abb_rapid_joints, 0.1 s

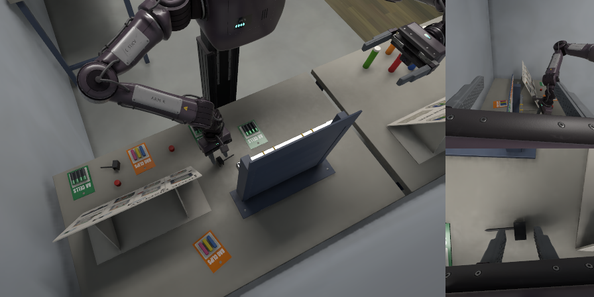R joints 81 65 -119 125 -48 -33 -49, 366 -229 848, 25 4 -97, 13 -99 0, 43. L joints 64 60 -39 96 -51 55 -116, 515 134 1320, 0 -100 -7, -100 0 -4, 110. Torso joints 786. Base. Camera 770 -411 1828, -39 19 -90, 44 90 0
T_ROB_R: MoveAbsJ [81.2,64.9,-118.6,124.7,-48.3,-33.4,-48.5], vmax, fine, tool0;
T_ROB_R: g_MoveTo 42.8;
T_ROB_L: MoveAbsJ [64.2,60.1,-38.8,95.7,-51.1,54.9,-116.0], vmax, fine, tool0;
T_ROB_L: g_MoveTo 110.0;
Set_torso [785.7];
Set_base [0.0,0.0,0.0];

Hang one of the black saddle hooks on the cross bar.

T_ROB_R: MoveAbsJ [79.5,63.9,-119.2,122.7,-45.5,-34.4,-50.4], vmax, fine, tool0;
T_ROB_R: g_MoveTo 39.6;
T_ROB_L: MoveAbsJ [64.1,60.1,-38.7,95.8,-51.1,54.9,-116.0], vmax, fine, tool0;
Set_base [-0.1,0.1,0.0];
